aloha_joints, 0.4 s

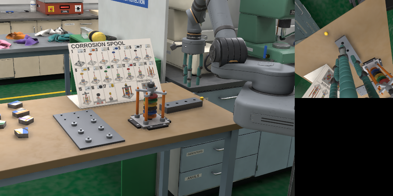R joints -1 59 38 93 -15 58 43, 429 -334 912, -1 2 -100, -90 44 1, 51. Torso joints 754. Camera -2 1298 1401, 34 -88 -32, -93 -37 3
[-0.019, 1.032, 0.668, 1.627, -0.263, 1.013, 0.743, 0.40, 0.754]

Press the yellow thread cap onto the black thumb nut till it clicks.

[0.131, 0.980, 0.853, 1.505, -0.237, 0.919, 0.534, 0.40, 0.754]
